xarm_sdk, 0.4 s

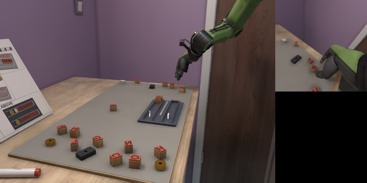R 251 -432 73, 28 -13 -95, -32 -95 3, 19, tips 15 23 124, 15 71 125, 6 43 74, -10 40 66. Base. Camera 808 504 320, -34 -90 -29, -94 35 0
arm.set_servo_cartesian([251.3, -431.9, 72.9, 178.1, -18.0, -18.3])
arm.set_gripper_position(168)
arm.move_thumb(15.2, 23.2, 124.4)
arm.move_index(15.4, 70.9, 125.5)
arm.move_middle(6.2, 43.4, 74.0)
arm.move_ring(-10.2, 40.0, 66.1)
base.move(0.0, 0.0, 0.0)

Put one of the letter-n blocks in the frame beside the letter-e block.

arm.set_servo_cartesian([266.7, -445.6, 51.3, 178.8, -17.6, -22.5])
arm.move_thumb(14.9, 23.4, 124.4)
arm.move_index(15.3, 69.8, 125.4)
arm.move_middle(6.1, 43.5, 74.3)
arm.move_ring(-10.1, 39.9, 66.0)
